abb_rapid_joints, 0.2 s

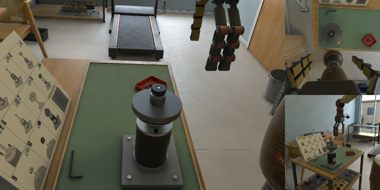R joints 10 -5 26 99 0 59 0, 508 -81 344, 0 0 -100, -16 -99 0, 132. Torso joints 248. Base. Camera 790 340 568, -27 -77 -57, -95 29 6
MoveAbsJ [9.8,-4.9,26.1,98.9,0.0,59.4,-0.3], vmax, fine, tool0;
g_MoveTo 131.7;
Set_torso [248.1];
Set_base [0.0,0.0,0.0];

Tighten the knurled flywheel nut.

Stop;
